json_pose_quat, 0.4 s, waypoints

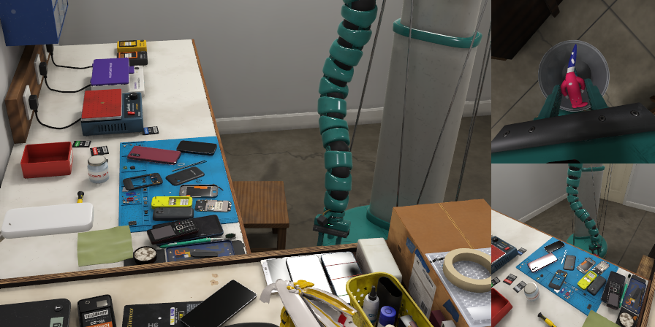R 441 -49 406, 33 9 -94, 24 -97 -1, 44. Camera 1846 610 1701, -69 -49 -53, -58 81 1
{"arm": {"position": [0.441, -0.049, 0.406], "rotation": [0.026, -0.978, -0.118, -0.170], "gripper": 0.044}}

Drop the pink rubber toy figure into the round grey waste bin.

{"arm": {"position": [0.433, -0.045, 0.363], "rotation": [0.025, -0.978, -0.119, -0.170], "gripper": 0.034}}
